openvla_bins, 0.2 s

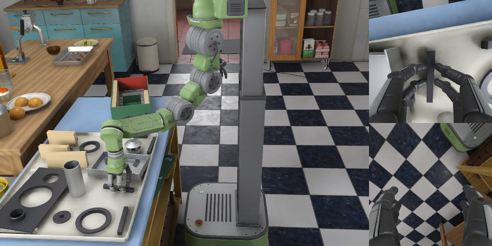R 198 -276 2469, 5 87 49, -76 35 -55, 126, tips 18 -74 147, 18 74 147, -18 74 147, -18 -74 147. L -247 250 1530, 5 87 49, -28 48 -83, 15, tips 18 16 146, 18 -15 146, -18 -15 146, -18 15 146. Base. Camera 1756, -5 -87 -49

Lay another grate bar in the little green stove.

128 128 128 128 128 128 255 128 128 128 128 128 128 128 128 128 128 128 128 128 128 129 128 128 128 0 128 120 124 128 139 122 128 139 123 128 117 122 128 128 128
